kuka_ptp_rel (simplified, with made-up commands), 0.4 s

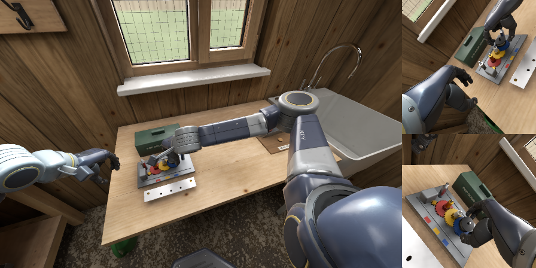R joints 28 94 -100 107 52 -63 70, 489 -25 62, 6 -2 -100, 93 35 5, 47, tips 15 16 124, 23 78 125, 6 77 125, -10 42 58, -21 40 53. L joints 68 86 -81 117 77 -65 23, 449 192 114, 0 0 -100, -88 47 0, 37, tips 15 -21 124, 24 -73 126, 6 -73 125, -10 -41 66, -21 -39 59. Torso joints 515. Base. Head -18 43. Camera 112 -25 541, 69 -23 -69, -31 -95 0

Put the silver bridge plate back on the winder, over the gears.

R: PTP_REL {A1 8.80, A2 5.97, A3 6.83, A4 3.94, A5 10.86, A6 0.63, A7 -8.71}
R: GRIP(37.8)
R: SET_thumb({thumb_x -0.3, thumb_y 7.7, thumb_z 1.1})
R: SET_index({index_x 0.2, index_y -6.0, index_z 0.0})
R: SET_middle({middle_x 0.2, middle_y -6.1, middle_z 0.0})
R: SET_ring({ring_x 0.1, ring_y -1.2, ring_z 4.4})
R: SET_little({little_x 0.3, little_y -0.7, little_z 3.4})
L: PTP_REL {A1 -16.76, A2 -0.10, A3 -5.89, A4 8.10, A5 -19.69, A6 -10.30, A7 37.49}
L: GRIP(54.0)
L: SET_thumb({thumb_x 0.0, thumb_y 5.0, thumb_z 0.0})
L: SET_index({index_x 0.0, index_y -5.0, index_z 0.0})
L: SET_middle({middle_x 0.0, middle_y -5.0, middle_z 0.0})
SET_torso({t1 2.2})
